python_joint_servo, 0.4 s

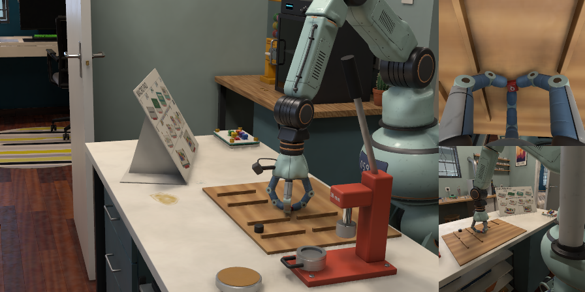R joints -23 41 108 -3 23 145, 426 201 10, 2 4 -100, -49 -87 -5, 18, tips 0 -18 132, 15 8 132, -15 8 132. Torso joints 285. Base. Camera 1094 1587 590, -32 -91 -26, -95 32 2
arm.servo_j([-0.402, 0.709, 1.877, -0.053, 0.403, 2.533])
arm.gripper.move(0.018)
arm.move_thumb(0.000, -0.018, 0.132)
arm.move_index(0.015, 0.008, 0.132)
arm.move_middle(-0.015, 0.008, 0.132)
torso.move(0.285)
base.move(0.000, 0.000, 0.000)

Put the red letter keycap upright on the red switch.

arm.servo_j([-0.362, 0.607, 1.936, -0.026, 0.447, 2.385])
arm.gripper.move(0.004)
arm.move_thumb(0.000, -0.016, 0.131)
arm.move_index(0.012, 0.007, 0.130)
arm.move_middle(-0.012, 0.007, 0.130)
